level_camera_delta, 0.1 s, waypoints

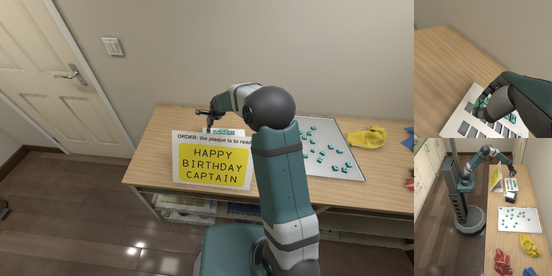R 8 656 603, -18 96 -23, 7 24 97, 10, tips 15 29 124, 16 64 125, 6 44 63. Base. Camera 747, 0 77 64, 100 0 0

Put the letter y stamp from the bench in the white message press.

R492535500501501501490t501510497i500491498m500500500 B500500500
